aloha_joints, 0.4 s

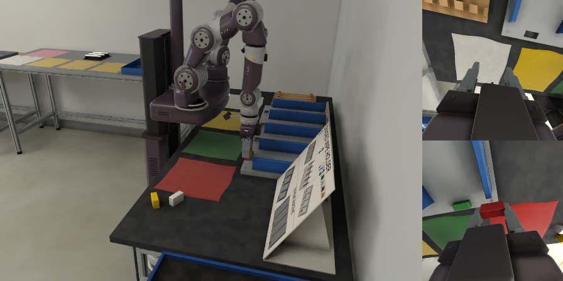R joints 4 23 26 133 5 -2 -10, 289 -207 936, 0 0 -100, 0 -100 0, 49. L joints 68 22 23 95 0 40 -68, 212 557 1034, 0 1 -100, 0 -100 -1, 58. Torso joints 783. Base. Camera 466 -1407 1567, -23 87 -44, 97 26 0
[1.180, 0.380, 0.398, 1.664, -0.002, 0.691, -1.181, 0.62, 0.078, 0.400, 0.453, 2.326, 0.094, -0.039, -0.171, 0.52, 0.783, 0.000, 0.000, 0.000]

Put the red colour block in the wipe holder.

[1.181, 0.387, 0.401, 1.661, -0.001, 0.686, -1.182, 0.62, -0.334, 0.458, 0.373, 2.308, 0.280, 0.007, 0.054, 0.41, 0.787, 0.000, 0.000, 0.000]
